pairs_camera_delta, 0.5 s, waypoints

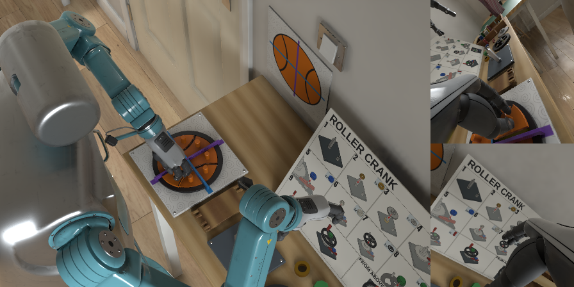R 186 167 1458, 5 52 86, 93 -34 16, 96, tips 15 -12 123, 21 106 124, 4 106 125. L -101 71 1752, 10 51 85, -78 -49 38, 6, tips 15 -37 124, 21 -58 125, 4 -58 125. Camera 1576, -4 -52 -86

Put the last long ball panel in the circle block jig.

R: position x=+0 y=+0 z=+0 | L: position x=+1 y=-2 z=+10 rotation rx=+0.0 ry=+0.3 rz=+0.4 grip=-6 thumb thumb_x=-1 thumb_y=-4 thumb_z=-1 index index_x=+0 index_y=+2 index_z=+0 middle middle_x=+0 middle_y=+2 middle_z=-1
